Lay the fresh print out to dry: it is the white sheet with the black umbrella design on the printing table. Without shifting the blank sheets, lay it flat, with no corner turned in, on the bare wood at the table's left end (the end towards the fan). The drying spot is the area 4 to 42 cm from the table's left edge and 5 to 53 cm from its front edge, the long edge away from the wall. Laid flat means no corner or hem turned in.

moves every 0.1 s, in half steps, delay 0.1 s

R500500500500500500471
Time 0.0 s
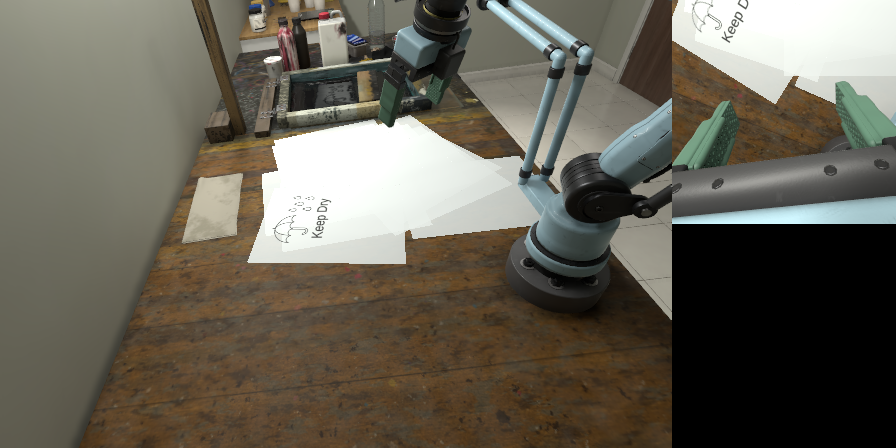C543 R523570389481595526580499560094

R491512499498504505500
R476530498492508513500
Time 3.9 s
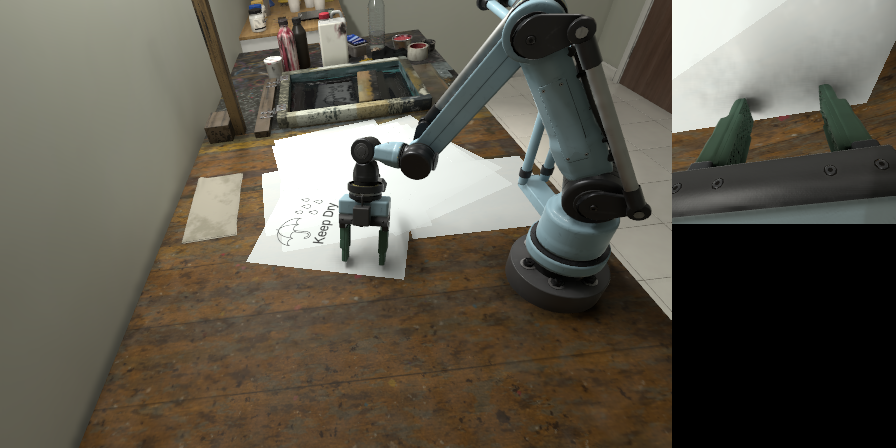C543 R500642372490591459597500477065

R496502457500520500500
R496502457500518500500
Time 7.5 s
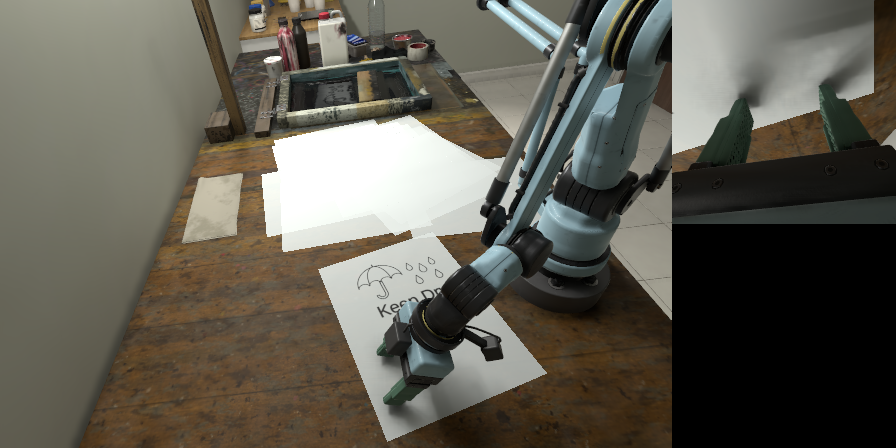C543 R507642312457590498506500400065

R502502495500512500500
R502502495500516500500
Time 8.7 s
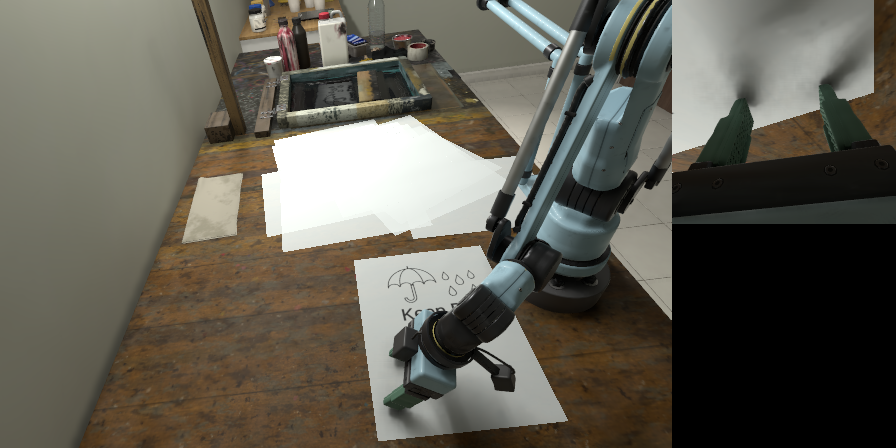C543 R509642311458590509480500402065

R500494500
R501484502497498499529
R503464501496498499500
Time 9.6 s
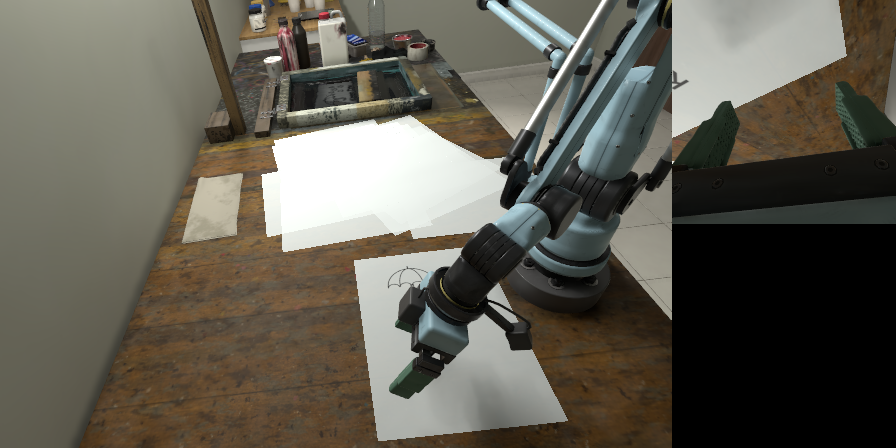C543 R512624312460591494483486403094

R518444504480494492500
R509470501488496496500
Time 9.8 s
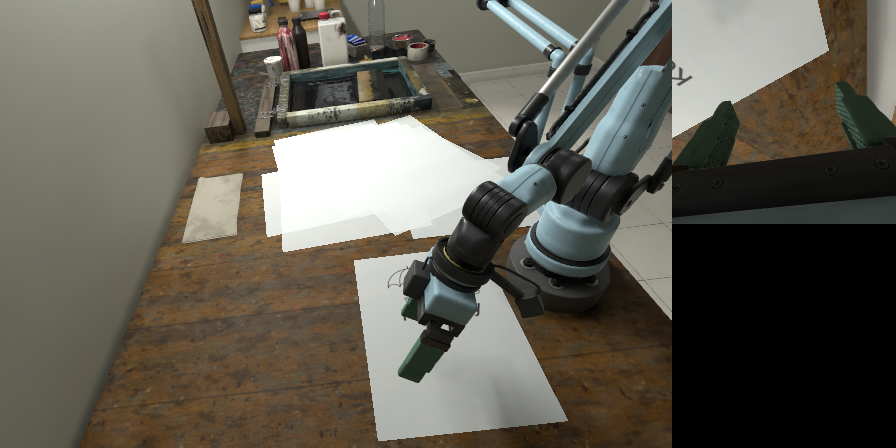C543 R515617313463591483484476404094

R504488501
hold
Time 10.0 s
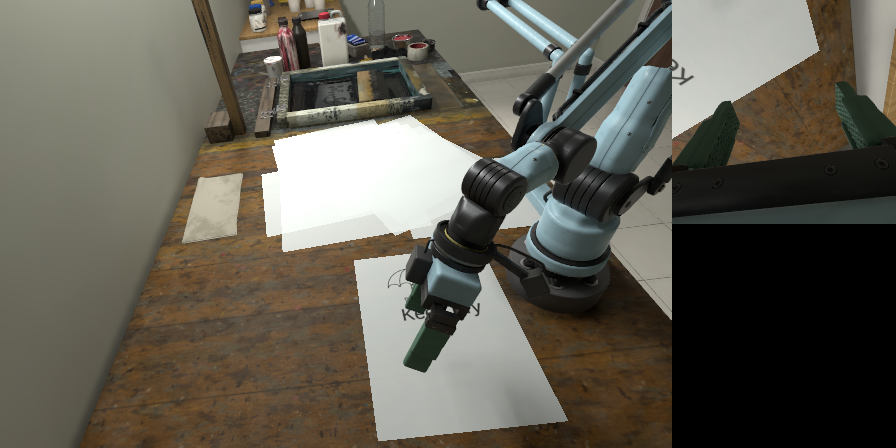C543 R516613313465591479485472405094

hold
hold
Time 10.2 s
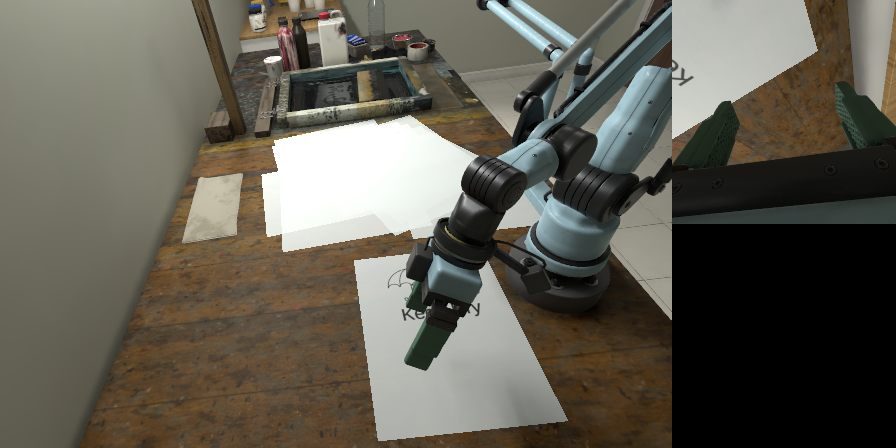C543 R516613313465591478485472405094

hold
hold
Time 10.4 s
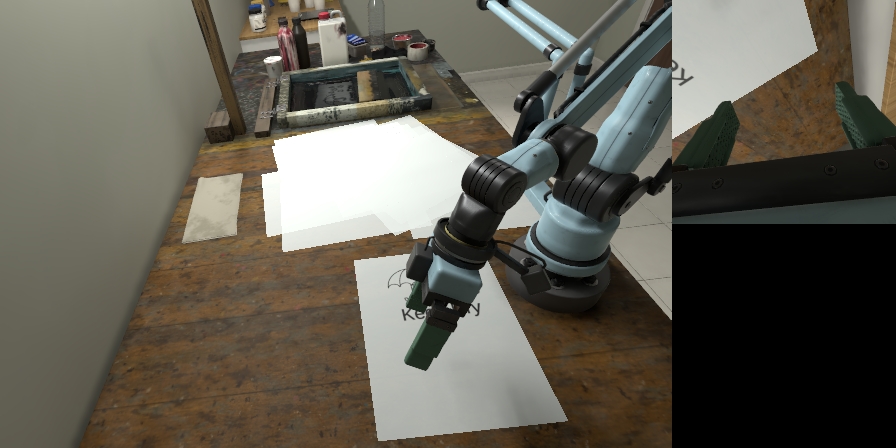C543 R516613313465591478485472405094

hold
hold
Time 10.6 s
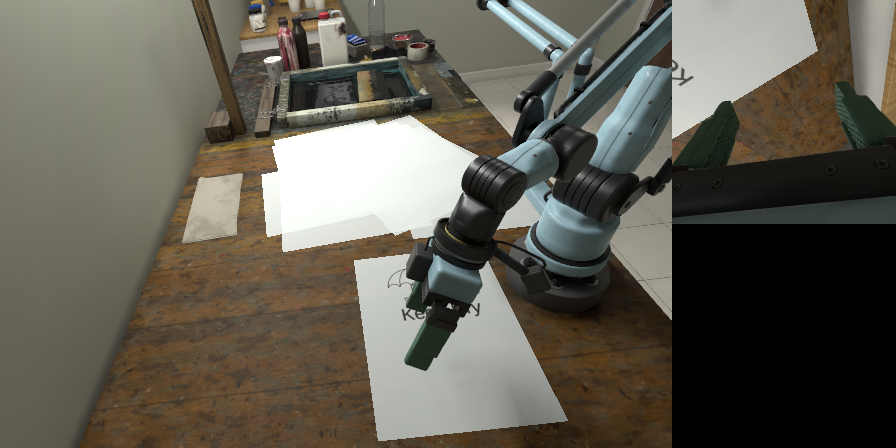C543 R516613313465591478485472405094

hold
hold
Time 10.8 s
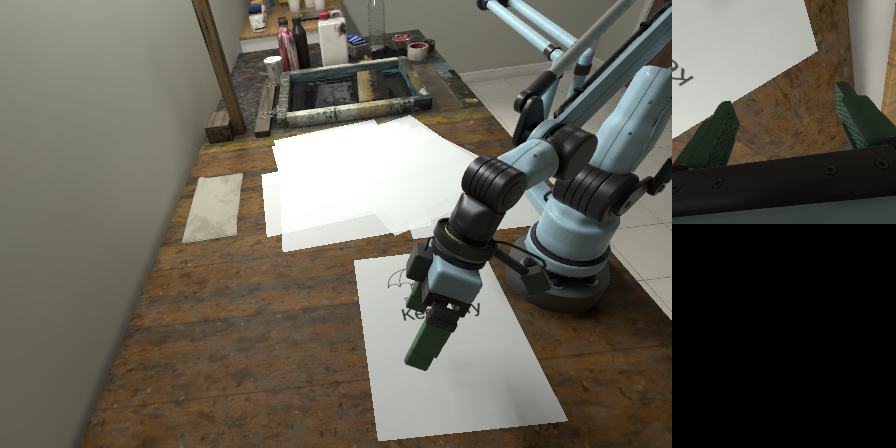C543 R516613313465591478485472405094

done
